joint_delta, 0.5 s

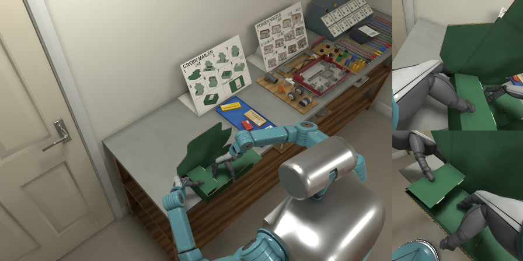R joints 70 29 -73 99 65 -71 62, 467 -23 43, -45 30 -84, 89 24 -39, 96, tips 15 -9 123, 21 99 126, 4 105 124. L joints 32 24 -19 99 60 -65 55, 540 97 66, -12 -87 -48, -94 -6 34, 86, tips 19 0 126, 21 -98 126, 5 -103 125. Torso joints 272. Base. Camera -58 605 1336, 49 -42 -76, -66 -76 0

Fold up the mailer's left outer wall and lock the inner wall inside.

R494486494466522496481497t499507502i500503499m497506501 L464499485566354532543510t496511498i500494499m499498500 T499 B500500500
